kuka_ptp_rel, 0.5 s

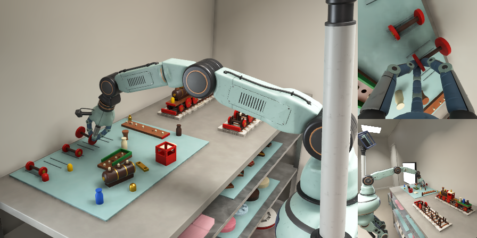R joints -2 63 38 -2 45 64, 793 20 61, 44 -1 -90, 43 -87 22, 6, tips 0 -8 147, 15 9 148, -7 3 147. Torso joints 286. Base. Camera -155 965 683, 48 -79 -39, -85 -53 1

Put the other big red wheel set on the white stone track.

PTP_REL {A1 0.00, A2 -1.16, A3 -0.56, A4 0.06, A5 1.72, A6 -0.09}
GRIP(0.3)
